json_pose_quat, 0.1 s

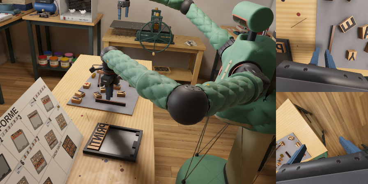R 857 -500 299, 0 0 -100, -22 -98 0, 110. L 722 311 75, -1 1 -100, -13 -99 -1, 20. Base. Camera 456 1271 652, 11 -87 -48, -98 -17 8
{"right": {"position": [0.857, -0.500, 0.299], "rotation": [0.000, 0.994, -0.112, -0.002], "gripper": 0.110}, "left": {"position": [0.722, 0.311, 0.075], "rotation": [0.004, -0.998, 0.064, 0.003], "gripper": 0.020}, "base": [0.000, 0.000, 0.000]}

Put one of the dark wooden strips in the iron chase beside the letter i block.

{"right": {"position": [0.857, -0.501, 0.299]}, "left": {"position": [0.725, 0.284, 0.062], "rotation": [0.001, -1.000, 0.007, 0.001]}}
